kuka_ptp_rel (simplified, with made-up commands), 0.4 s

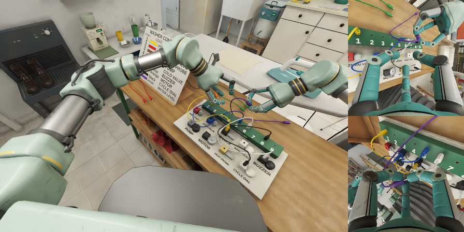R joints 70 55 -68 81 -89 92 -37, 532 -258 970, -1 69 -72, -87 -36 -33, 11, tips 0 -15 132, 10 6 132, -12 7 132. L joints 81 13 -76 85 -102 69 -43, 530 -140 1028, 0 -71 -71, 1 -71 71, 34, tips 0 25 147, 21 -12 147, -21 -13 147. Torso joints 379. Base. Camera 103 7 1408, 62 7 -78, 12 -99 0

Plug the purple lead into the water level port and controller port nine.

R: PTP_REL {A1 -0.85, A2 -0.30, A3 -0.09, A4 -0.01, A5 0.01, A6 -1.01, A7 0.05}
R: GRIP(0.0)
L: PTP_REL {A1 0.55, A2 -4.65, A3 -0.55, A4 -4.11, A5 -0.50, A6 -0.79, A7 0.81}
L: GRIP(33.4)
